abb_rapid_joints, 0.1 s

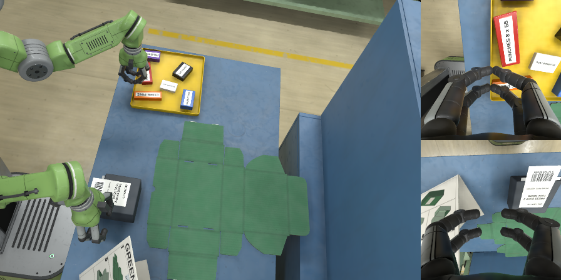R joints -1 -34 66 91 123 144 34, 435 -191 992, 21 0 -98, 1 100 0, 32, tips 18 -24 131, 18 24 131, -18 24 131, -18 -24 131. L joints 31 -18 50 73 131 133 -79, 401 392 877, 1 0 -100, 100 2 1, 0, tips 18 9 144, 18 -4 142, -18 -6 143, -18 6 143. Torso joints 778. Base. Camera 617 -533 2064, 6 52 -85, 99 11 13
T_ROB_R: MoveAbsJ [-1.1,-33.9,65.9,91.2,122.7,144.1,34.4], vmax, fine, tool0;
T_ROB_R: g_MoveTo 32.2;
T_ROB_R: Set_thumb [18.4,-24.0,130.8];
T_ROB_R: Set_index [18.4,24.2,130.6];
T_ROB_R: Set_middle [-18.4,24.2,130.6];
T_ROB_R: Set_ring [-18.4,-24.2,130.6];
T_ROB_L: MoveAbsJ [31.3,-17.7,50.0,73.3,130.8,133.4,-79.2], vmax, fine, tool0;
T_ROB_L: g_MoveTo 0.0;
T_ROB_L: Set_thumb [18.4,8.9,143.6];
T_ROB_L: Set_index [18.4,-4.1,142.3];
T_ROB_L: Set_middle [-18.4,-6.2,142.7];
T_ROB_L: Set_ring [-18.4,6.3,142.7];
Set_torso [778.3];
Set_base [0.0,0.0,0.0];

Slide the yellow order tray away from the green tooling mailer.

T_ROB_R: MoveAbsJ [-1.1,-33.7,65.8,91.0,122.7,144.0,34.4], vmax, fine, tool0;
T_ROB_R: Set_index [18.4,24.2,130.3];
T_ROB_R: Set_middle [-18.4,24.2,130.3];
T_ROB_R: Set_ring [-18.4,-24.2,130.3];
T_ROB_L: MoveAbsJ [31.5,-17.1,45.7,73.9,134.3,127.9,-75.8], vmax, fine, tool0;
T_ROB_L: g_MoveTo 16.0;
T_ROB_L: Set_thumb [18.4,16.1,146.9];
T_ROB_L: Set_index [18.4,-16.2,147.1];
T_ROB_L: Set_middle [-18.4,-16.3,147.0];
T_ROB_L: Set_ring [-18.4,15.4,147.0];
Set_base [-0.1,-0.1,0.0];
